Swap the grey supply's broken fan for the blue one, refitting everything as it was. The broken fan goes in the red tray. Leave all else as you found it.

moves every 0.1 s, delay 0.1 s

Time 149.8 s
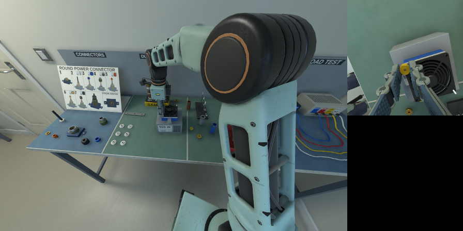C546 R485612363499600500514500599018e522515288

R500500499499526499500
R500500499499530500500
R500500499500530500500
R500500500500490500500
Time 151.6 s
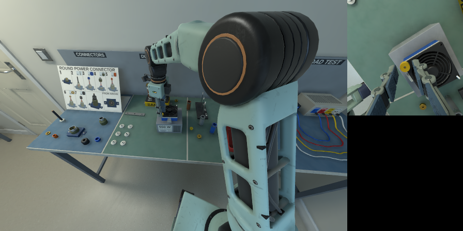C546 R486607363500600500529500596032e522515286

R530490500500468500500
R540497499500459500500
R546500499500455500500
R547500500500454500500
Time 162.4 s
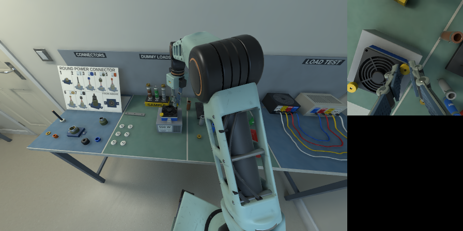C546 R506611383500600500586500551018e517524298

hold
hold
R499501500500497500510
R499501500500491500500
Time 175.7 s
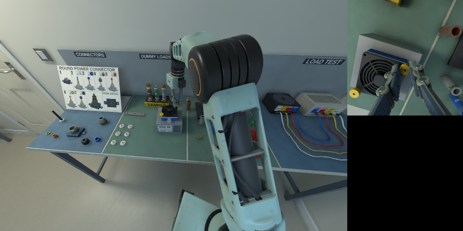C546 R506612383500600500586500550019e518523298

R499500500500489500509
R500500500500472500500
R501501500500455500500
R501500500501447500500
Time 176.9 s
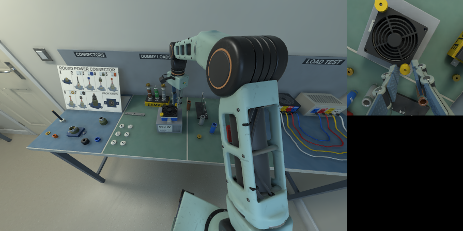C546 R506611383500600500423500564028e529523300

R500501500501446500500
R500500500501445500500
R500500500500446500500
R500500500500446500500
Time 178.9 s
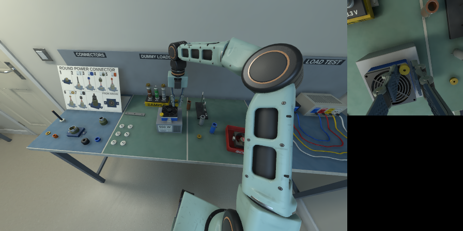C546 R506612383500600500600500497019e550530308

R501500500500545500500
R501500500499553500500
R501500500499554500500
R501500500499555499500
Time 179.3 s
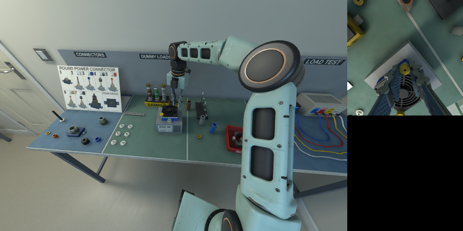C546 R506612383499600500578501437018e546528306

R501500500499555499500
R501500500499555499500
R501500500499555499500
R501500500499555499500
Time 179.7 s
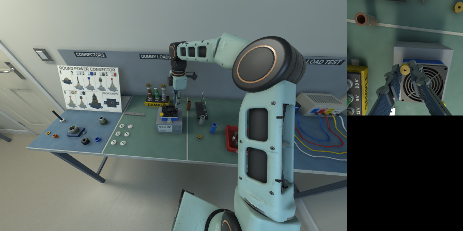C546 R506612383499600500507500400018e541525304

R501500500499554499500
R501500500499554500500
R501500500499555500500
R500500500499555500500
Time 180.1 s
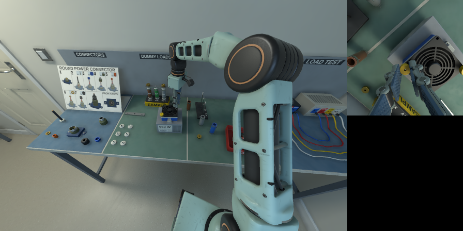C546 R506612383499600500433500426018e536524302

R500499500499555500500
R500499500499554500500
R500499499499554500500
R500499499499554500500
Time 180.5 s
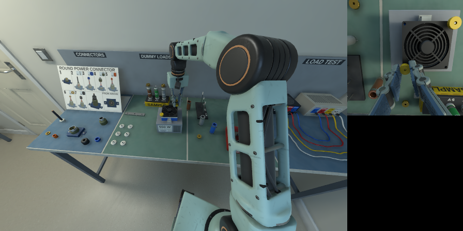C546 R506612383500600500400500508018e531523301

R500499499499555500500
R500499500499554499500
R500499500499554499500
R500499500500554499500
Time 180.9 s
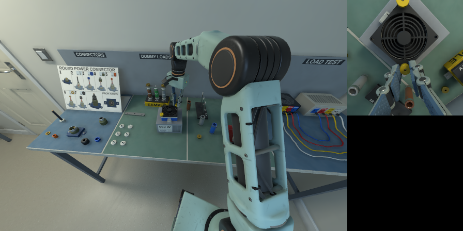C546 R506612383500600500430500572018e527523300

R499499500500554500500
R499499500500555500500
R499499500499554500500
R499499500499554500500
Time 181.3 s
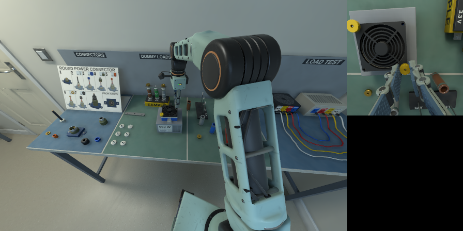C546 R506612383500600500504500600018e522523299

R499499500499554500500
R499499500500554500500
R499499500500550500500
R499499500500532500500e497501500
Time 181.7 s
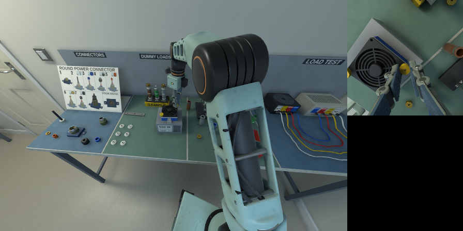C546 R506612383500600500575500566018e518523298

R499499500500512500500
hold
hold
R499500500500496500510
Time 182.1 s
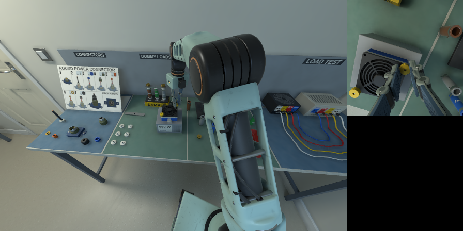C546 R506612383500600500586500550018e518523298

R499500500500490500500
R500500500500474500500
R501501500500458500500
R501500500500450500500
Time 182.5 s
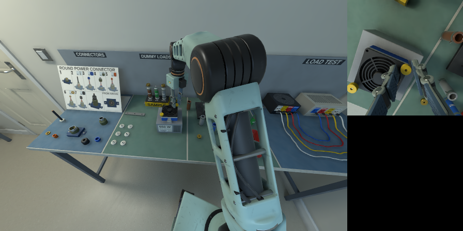C546 R506612383500600500569500572029e520523298

R500500500501450500500
R500500500501449500500
R501500500500449500500
R500500500500450500500
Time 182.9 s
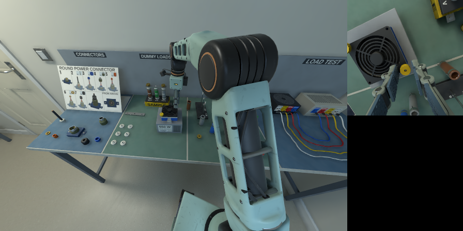C546 R506612383500600500501500600029e524523299

R500500500500449500500
R500500500500449500500
R501500500500450500500
R500501500500449500500
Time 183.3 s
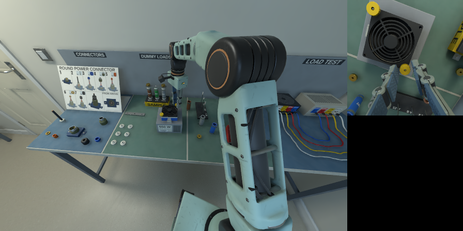C546 R506612383500600500433500574029e528523300

R500500500500449500500
R500500500500450501500
R500500500500450501500
R501500500501450500500
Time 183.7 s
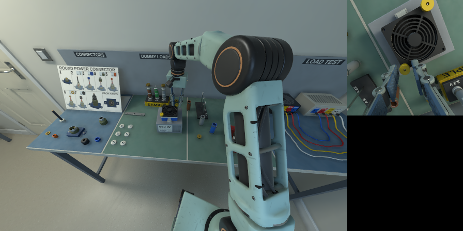C546 R506612383500600500400500508029e532523302

R500500500501449500500
R500500500500450500500
R500500500500450500500
R500500500500450500500
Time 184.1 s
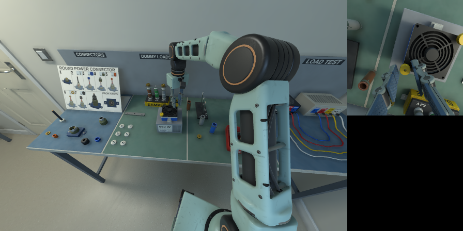C546 R506612383500600500422500437029e536524303

R501500499500450500500
R500500500500450500500
R500500500500454501479
R500500500500474501500
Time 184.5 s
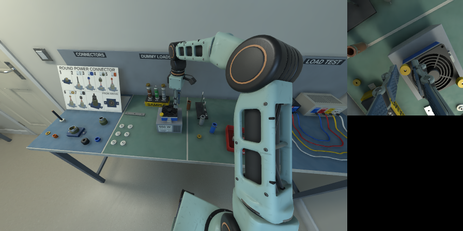C546 R506612383500600500486500401028e541526304

R500500500500499500500
R500500500500524499500
R500500500500542500500
R500500500500551500500
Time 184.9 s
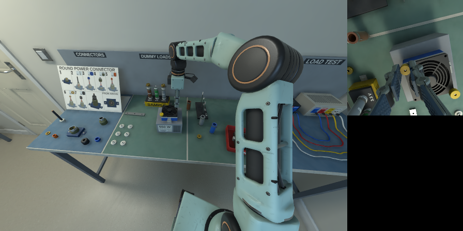C546 R506612383500600500477500403018e539525304

R499500500500552500500
R499500500499552500500
R499500500499552500500
R500500500499552500500
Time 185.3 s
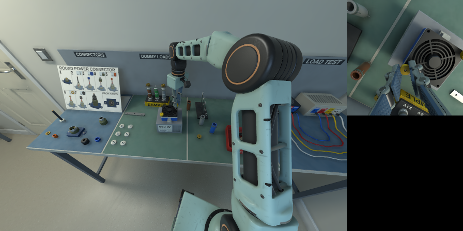C546 R506612383500600500411500455017e534523302

R500500501499552500500
R500500501499552500500
R500500501499551500500
R500500501500552500500
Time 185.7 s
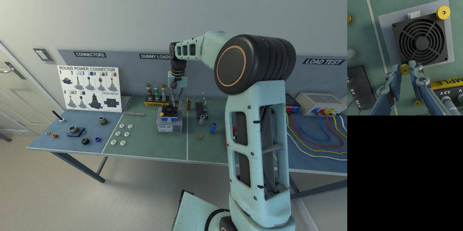C546 R506612383500600500402500520017e530523301

R500500501500551500500
R500500501500543500500
R500500501500536499500
R500500500499532499500
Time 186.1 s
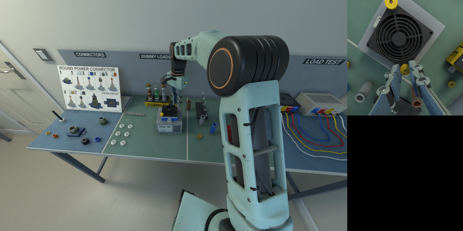C546 R506612383499600500437500578017e526523300

R500500500500531500500
R501500500500531500500
R500500500500529500500
R500500500500523500500
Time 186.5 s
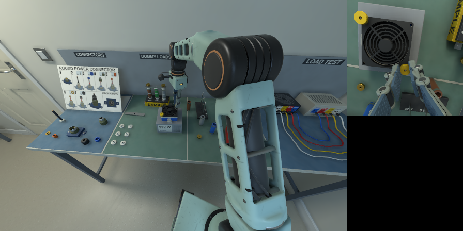C546 R506612383500600500477500597017e524523299

R500500500500516500500
R500500500500512500500
R500500500500511500500
R500500500499511500500
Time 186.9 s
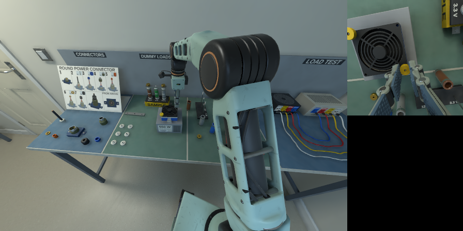C546 R506612383500600500500500600017e523523299

R500500500499511500500
R500500500500496500500
hold
hold
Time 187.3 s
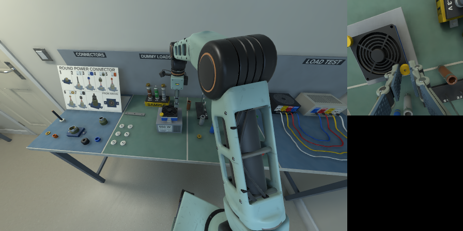C546 R506612383500600500503500600017e523523299

hold
hold
R500499500500499500514
hold
hold
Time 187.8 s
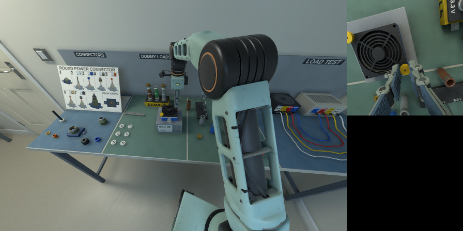C546 R506611383500600500502500600030e523523299

hold
hold
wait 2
R500494500
R500487500501500500508
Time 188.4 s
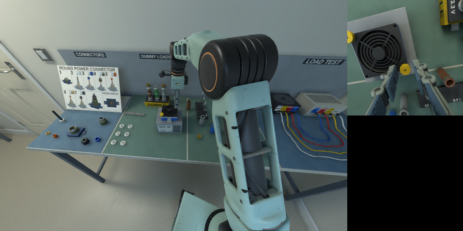C546 R506611383500600500502500600032e523523299

R498478500506500502500
R495472499510500504518
R494471498514500505500
R493475499516500506517
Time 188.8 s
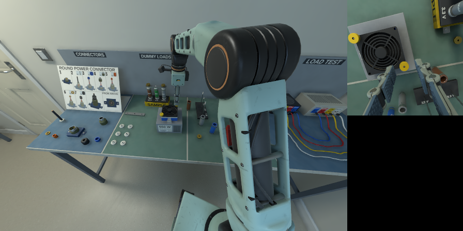C546 R504600383495599514502487599051e525515289

R493476499517500506500
R493476500517500506517
R493476500517500506500
R493477500516500506512
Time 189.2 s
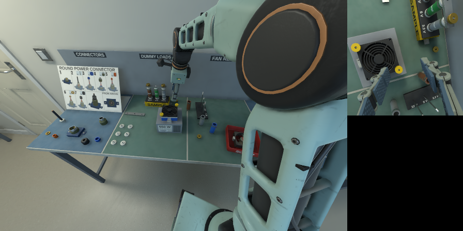C546 R501591383488593536504465593073e530507272

R494480499514500505500
R495485499510500504500
R497492500506500502500
R499498501502500501500
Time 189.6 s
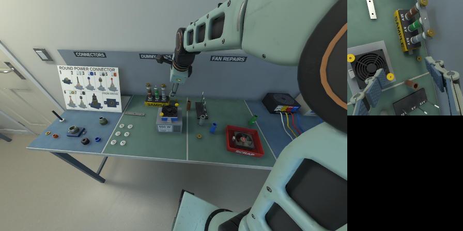C546 R499583382482583553507448585080e533504263

hold
hold
hold
hold
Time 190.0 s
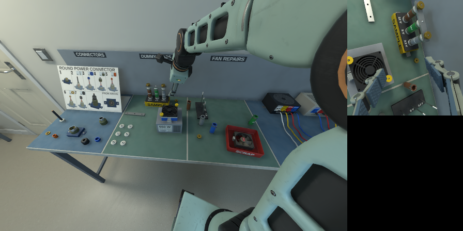C546 R499583383482583553507448585080e533504263

hold
hold
hold
hold
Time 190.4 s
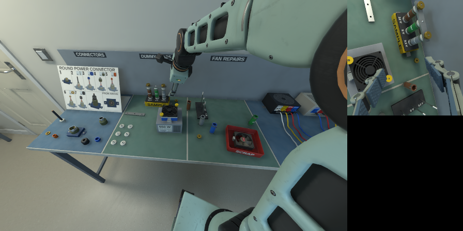C546 R499583383482583553507448585080e533504263

hold
hold
hold
hold
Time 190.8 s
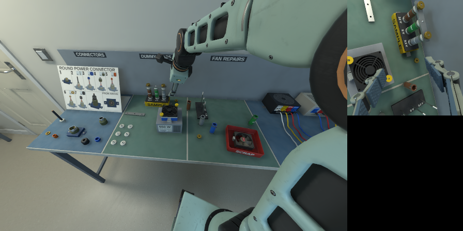C546 R499583383482583553507448585080e533504263

done
